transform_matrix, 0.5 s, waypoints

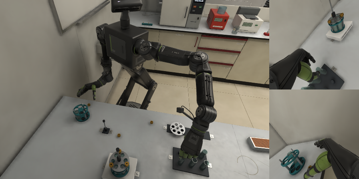R 413 -6 57, 79 48 -37, 56 -81 16, 96, tips 15 -12 123, 21 106 124, 4 106 125, -13 107 122, -28 104 102. L 340 705 130, 1 -1 -100, -98 -18 0, 19, tips 16 -23 125, 15 -71 126, 7 -44 74, -10 -40 66, -21 -39 60. Base. Camera 726 740 824, -54 -49 -69, -68 73 1
right matrix: 0.227 0.563 0.795 0.413 0.334 -0.812 0.479 -0.006 0.915 0.157 -0.373 0.057; gripper: 0.096; thumb: 0.015 -0.012 0.123; index: 0.021 0.106 0.124; middle: 0.004 0.106 0.125; ring: -0.013 0.107 0.122; little: -0.028 0.104 0.102
left matrix: 0.177 -0.984 0.005 0.340 -0.984 -0.177 -0.005 0.705 0.006 -0.004 -1.000 0.130; gripper: 0.019; thumb: 0.016 -0.023 0.125; index: 0.015 -0.071 0.126; middle: 0.007 -0.044 0.074; ring: -0.010 -0.040 0.066; little: -0.021 -0.039 0.060
base: 0.000 0.000 0.000

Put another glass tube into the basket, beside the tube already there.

right matrix: 0.227 0.563 0.795 0.413 0.334 -0.812 0.479 -0.006 0.915 0.156 -0.372 0.056
left matrix: 0.182 -0.983 0.005 0.336 -0.983 -0.182 0.002 0.717 -0.001 -0.005 -1.000 0.113; ring: -0.010 -0.041 0.065
